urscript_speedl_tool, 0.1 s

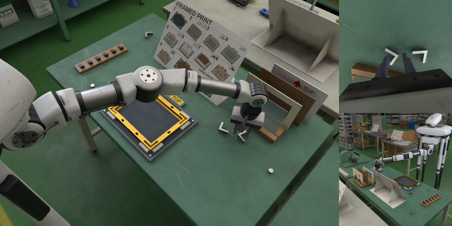R 290 895 589, -1 100 0, -96 -1 29, 36. Base. Camera 931, 1 80 61, 100 -1 0

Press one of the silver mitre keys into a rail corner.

speedl(in_tool([0.002, -0.001, 0.033, 0.00, 0.00, 0.00]), a=5)
rq_move(171)
set_base([0.000, 0.000, 0.00])
